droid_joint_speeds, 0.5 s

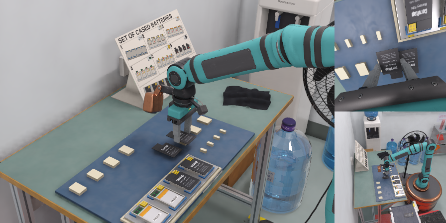R joints 8 2 117 0 61 -7, 620 -81 61, 0 0 -100, 2 100 0, 53. Camera 34 904 863, 47 -71 -53, -84 -55 0

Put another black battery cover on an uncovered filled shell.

[-0.40, -0.16, 0.16, 0.00, -0.01, 0.40, 0.54]
